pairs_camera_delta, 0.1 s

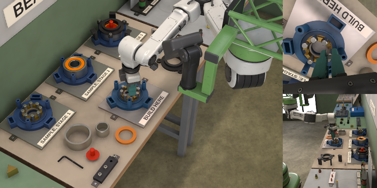R -38 -13 1773, 0 68 74, 25 71 -65, 13. Base. Camera 1364, 0 -68 -73

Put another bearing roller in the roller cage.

position x=+0 y=+2 z=+3 grip=-4 | base forward=+0 left=+0 turn_left=+0.0
